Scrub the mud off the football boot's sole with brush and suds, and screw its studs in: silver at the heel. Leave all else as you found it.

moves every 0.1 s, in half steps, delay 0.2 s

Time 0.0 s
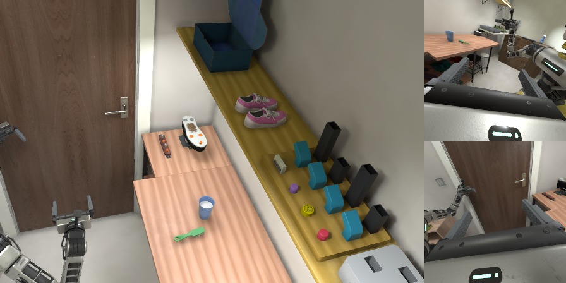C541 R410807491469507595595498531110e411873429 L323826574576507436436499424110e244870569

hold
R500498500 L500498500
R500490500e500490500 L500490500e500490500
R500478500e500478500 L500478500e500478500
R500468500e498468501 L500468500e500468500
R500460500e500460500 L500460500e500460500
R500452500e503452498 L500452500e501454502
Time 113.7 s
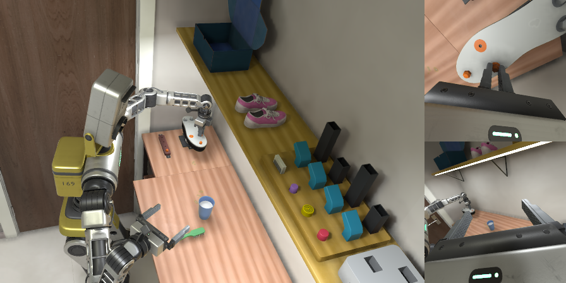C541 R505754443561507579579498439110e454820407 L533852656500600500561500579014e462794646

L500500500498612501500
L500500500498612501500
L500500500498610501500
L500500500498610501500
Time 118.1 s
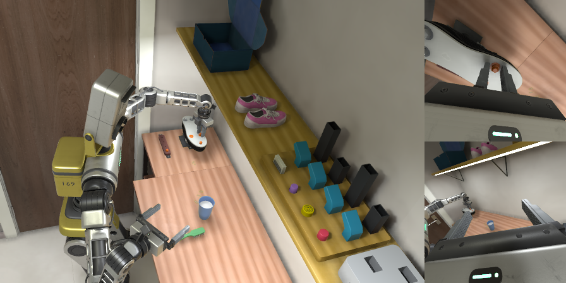C541 R505754443561507579579498439110e454820407 L533852656500600500578500438024e462793646

L500500500500390500500
L500500500500394500500
L500500500500426500500
L500500500500464500500
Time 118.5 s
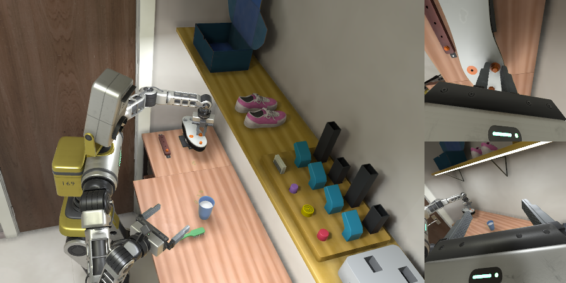C541 R505754443561507579579498439110e454820407 L533852656500600500599500515024e462793646

L500500500500488500500
hold
L500500500500500500500
L500500500500500500476
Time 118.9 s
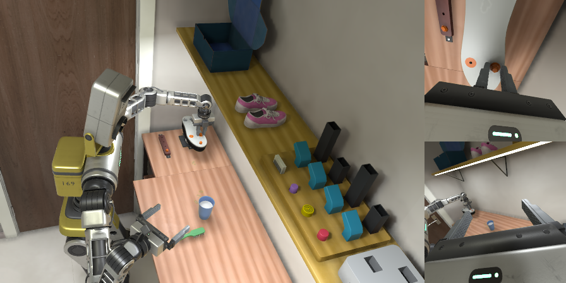C541 R505754443561507579579498439110e454820407 L533852656500600500595500531024e462793646

hold
hold
hold
hold
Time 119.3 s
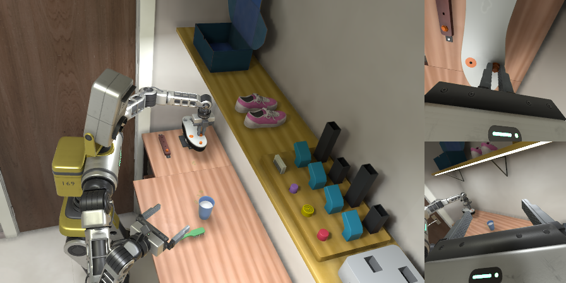C541 R505754443561507579579498439110e454820407 L533852656500600500595500531014e462793646

hold
L502500499500546500500
L502500499500594500500
L502500499500610500500
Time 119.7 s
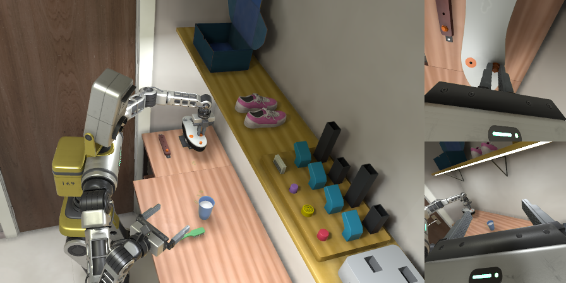C541 R505754443561507579579498439110e454820407 L533852656500600500598500518014e462793646

L500500500500610500500
L500500500498610501500
L500500500498612501500
L500500500500612500500
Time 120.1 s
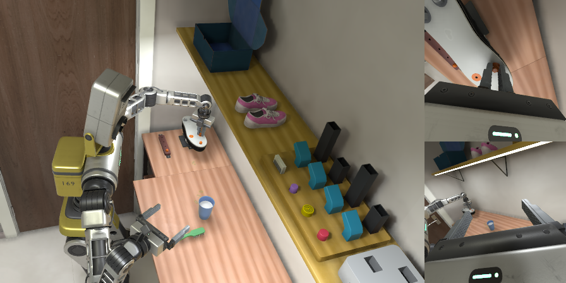C541 R505754443561507579579498439110e454820407 L533852656500600500580500440014e462793646

L500500500500610500500
L500500500500610500500
L500500500500612500500
L500500500500612500500
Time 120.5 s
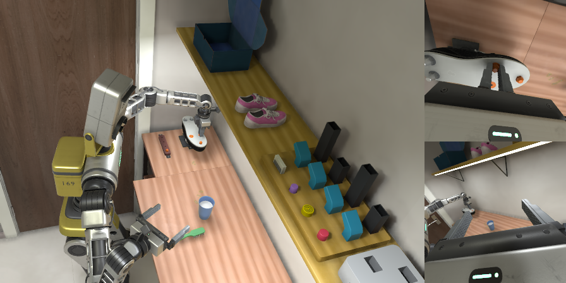C541 R505754443561507579579498439110e454820407 L533852656500600500509500400014e462793646

L500500500500610500500
L500500500500610500500e498492501
L500500500500612500500
L500500500500612500500
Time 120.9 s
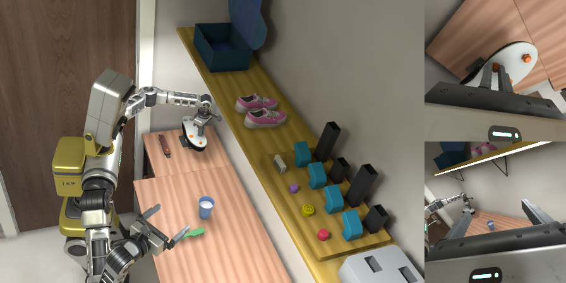C541 R505754443561507579579498438110e454820407 L533852656500600500432500427014e462792646

L500500500500612500500
L500500500500612500500
L500500500500610500500
L500500500500610500500
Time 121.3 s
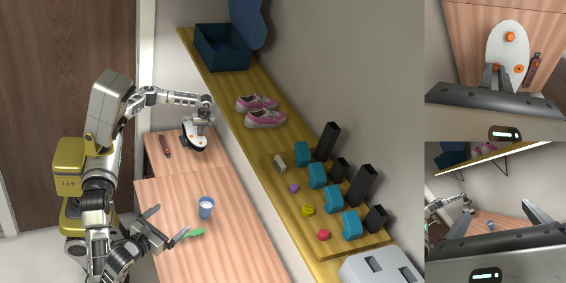C541 R505754443561507579579498439110e454820407 L533852656500600500400500503014e462792646

L500500500500606500500
L500500500500584500500
L500500500500558500510
L502500499500530500500
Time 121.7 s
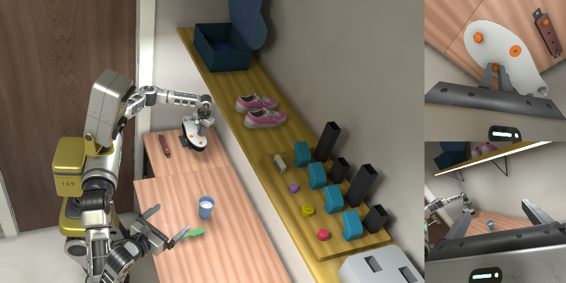C541 R505754443561507579579498439110e454820407 L533852656500600500428500570014e462792646

hold
L500500500
L498500501500492500500
L500500500500452500500
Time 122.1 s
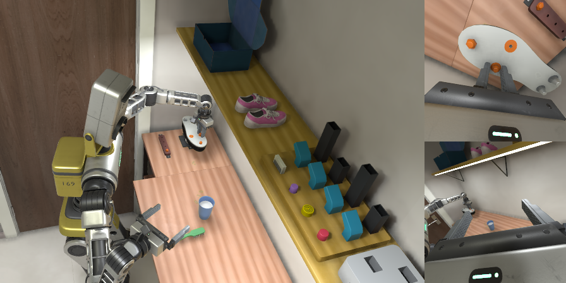C541 R505754443561507579579498439110e454820407 L533852655500600500438500579024e462792646

L500500500500412500500
L500500500500394500500
L500500500500390500500
L500500500500388500500
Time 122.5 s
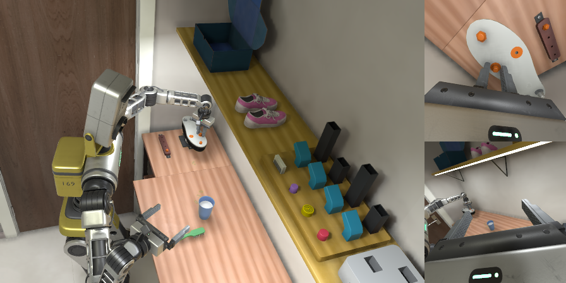C541 R505754443561507579579498439110e454820407 L533852656500600500406500535024e462792646

L500500500500388500500e503494500
L500502500500388500500
L500500500500388500500
L500500500500390500500
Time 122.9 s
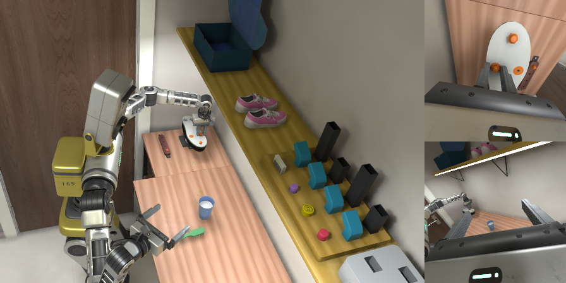C541 R505754443561507579579498439110e454820407 L533852655500600500411500453024e462792646

L500500500502390499500
L500500500500390500500
L500500500500388500500
L500500500500388500500
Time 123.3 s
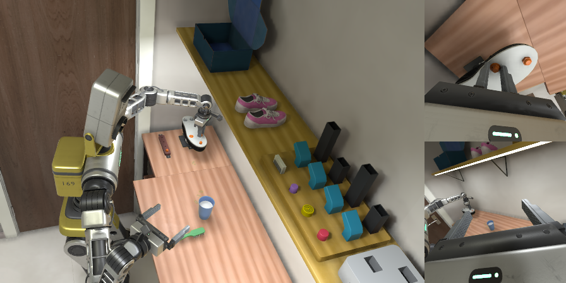C541 R505754443561507579579498439110e454820407 L533852656500600500475500403024e462792646

L500500500500390500500
L500500500500390500500
L500500500500388500500
L500500500500388500500
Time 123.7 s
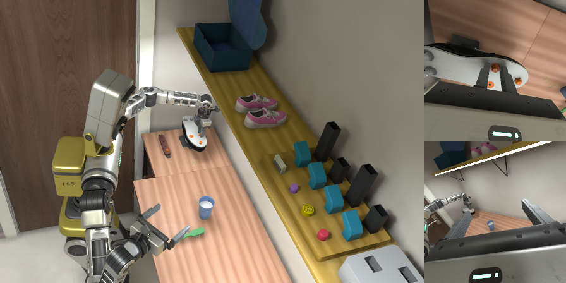C541 R505754443561507579579498439110e454820407 L533852656500600500555500417024e462793646

L500500500501390502500
L500500500501390502500
L500500500500396500500
L500500500500428500500
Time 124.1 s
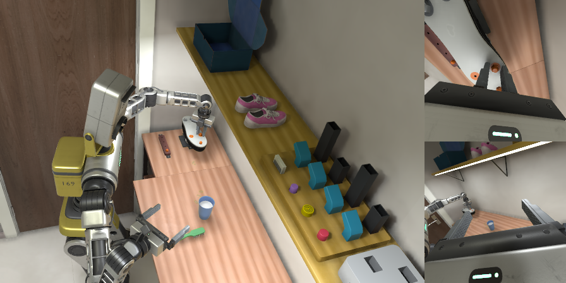C541 R505754443561507579579498439110e454820407 L533852656500600500599500485024e462793646

L500500500500462500500
hold
hold
L500500500500500500500
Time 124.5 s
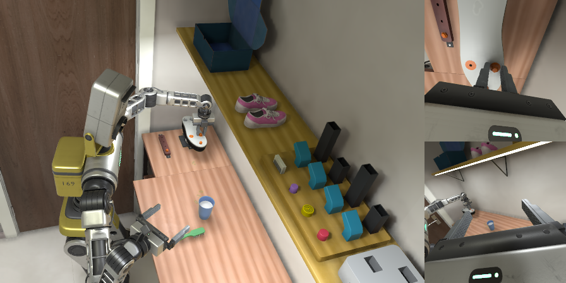C541 R505754443561507579579498439110e454820407 L533852656500600500598500521024e462794646

L500500500500500500476
hold
hold
hold
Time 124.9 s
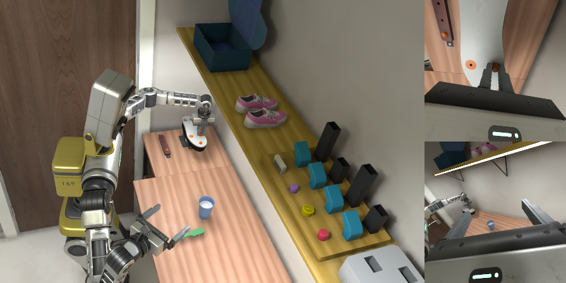C541 R505754443561507579579498439110e454820407 L533852655500600500598500521015e462794646

L500500500500524500500e498494501
L500500500500566500500
L500500500500596500500
L500500500500606500500
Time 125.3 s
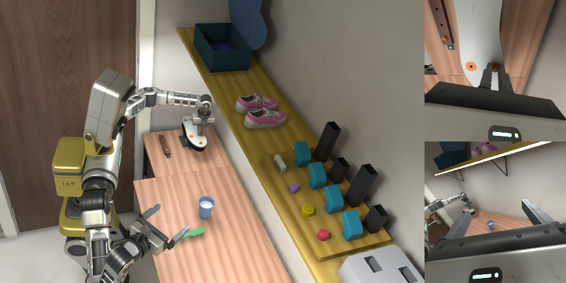C541 R505754443561507579579498439110e454820407 L533852655500600500600500498014e462793646

L500500500500608500500
L500500500499606498500
L500500500499606498500
L502500499500608500500
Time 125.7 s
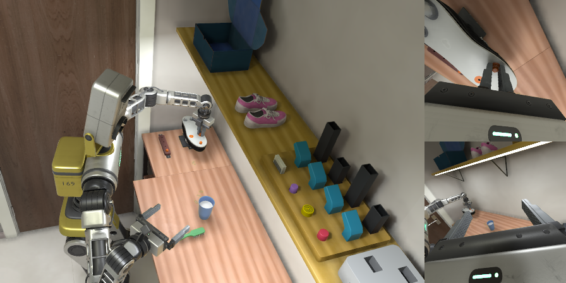C541 R505754443561507579579498439110e454820407 L533852656500600500568500427014e462793646

L502500499500608500500
L502500499500606500500
L502500499500606500500
L502500499500608500500
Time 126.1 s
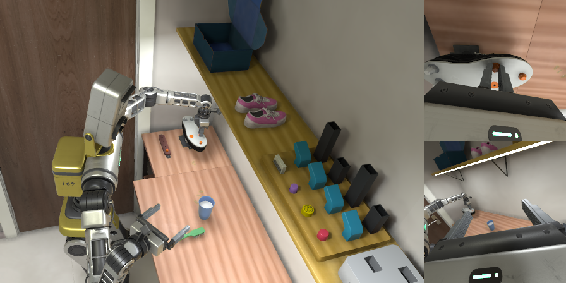C541 R505754443561507579579498439110e454820407 L533852656500600500495500400014e462793646

L502500499500608500500
L502500499500606500500
L502500499500606500500
L502500499499608498500e501492502
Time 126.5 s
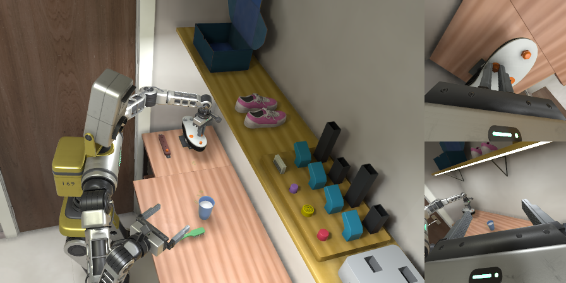C541 R505754443561507579579498439110e454820407 L533852656500600500424500435014e462793646

L502500499499608498500
L502500499499608498500
L502500499500608500500
L502500499500606500500
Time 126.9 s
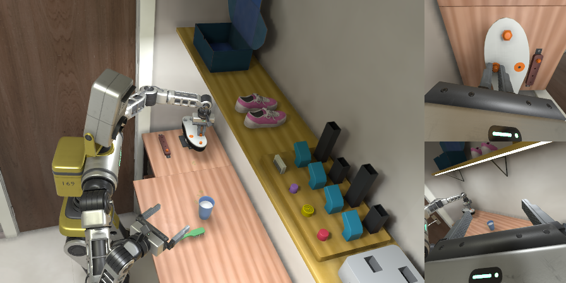C541 R505754443561507579579498439110e454820407 L533852656500600500401500510014e462792646

L502500499500606500500
L502500499499606498500
L500500500498584501500
L500500500500542500500
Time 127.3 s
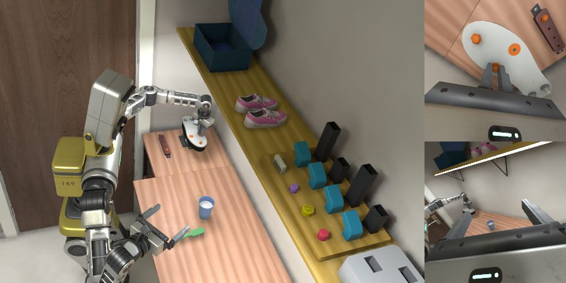C541 R505754443561507579579498439110e454820407 L533852656500600500438500578014e462791646

hold
L499500498500508500500
hold
L499500498500506500511
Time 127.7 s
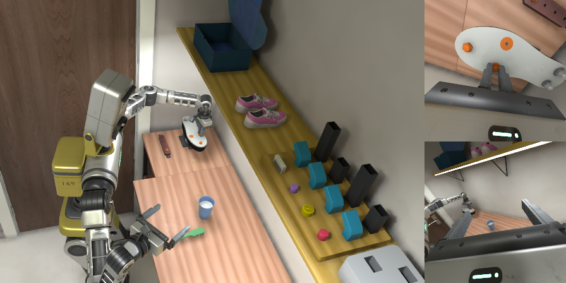C541 R505754443561507579579498439110e454820407 L533852656500600500451500587015e462791646

hold
hold
hold
L501490502
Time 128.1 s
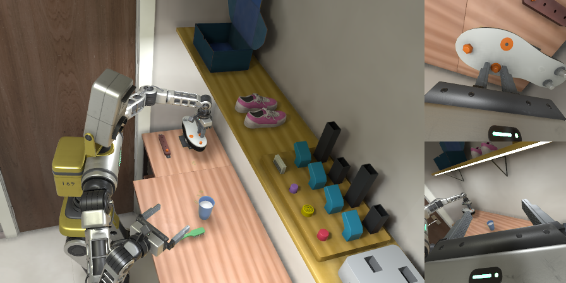C541 R505754443561507579579498438110e454820407 L533853655500600500453500588026e462791647

L501470502
L492460499500482500500
L473466498500448500500
L462478496500420500500
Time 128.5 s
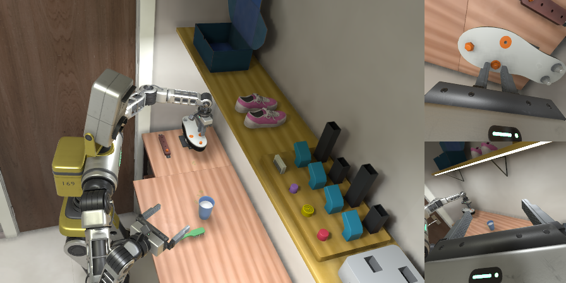C541 R505754443561507579579498439110e454820407 L533847655500600500449500586026e461790647

L455490496498406501500
L454498495498400501500
L454502495500400500500
L452502493500400500500
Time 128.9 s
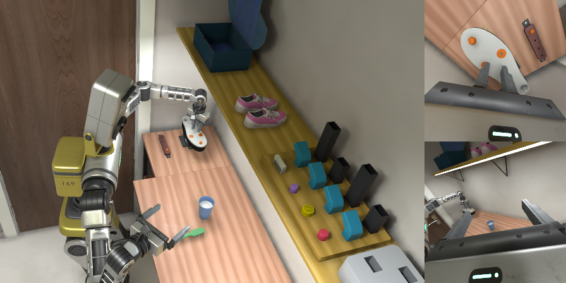C541 R505754443561507579579498439110e454820407 L523844655500600500407500536026e451788651

L451500494500398500500
L451500494498398501500
L452500493498398501500
L455506494500398500500
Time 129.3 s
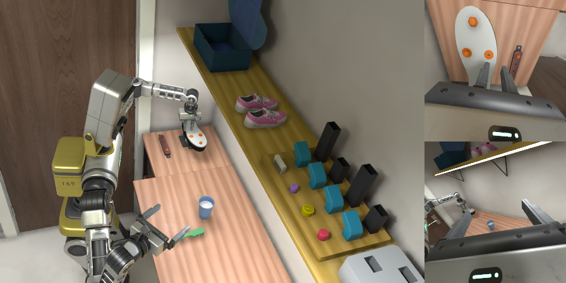C541 R505754443561507579579498439110e454820407 L513844653500600500408500461026e441786654

L459514496500398500500
L465526496500398500500
L470534497500398500500
L473540498500400500500
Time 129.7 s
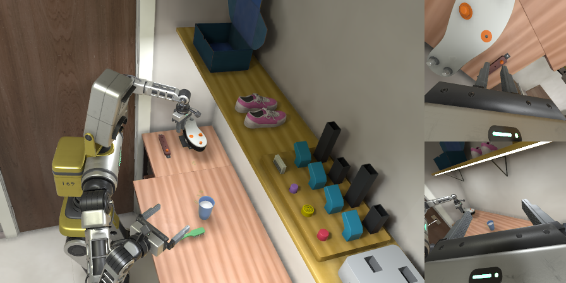C541 R505754443561507579579498439110e454820407 L504848652500600500461500408026e432784654

L476540498500400500500
L475540496500398500500
L475542496500398500500
L475542496500398500500
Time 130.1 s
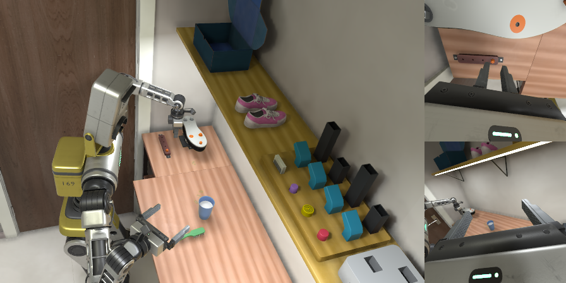C541 R505754443561507579579498439110e454820407 L498856651500600500535500406026e428783655

L475540496500398500500
L476544498500406500500
L479550498500416500500
L484550499500440500500
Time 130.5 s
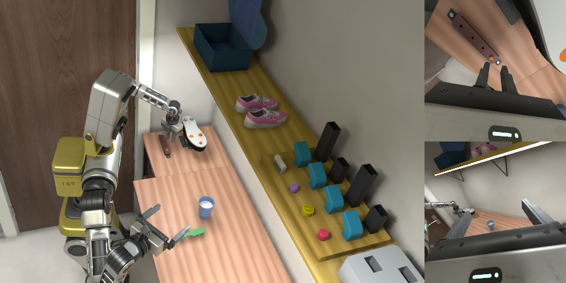C541 R505754443561507579579498439110e454820407 L493866651500600500589500455026e426782655

L492544499500472500500
L497530500500492500500
L500514500
hold
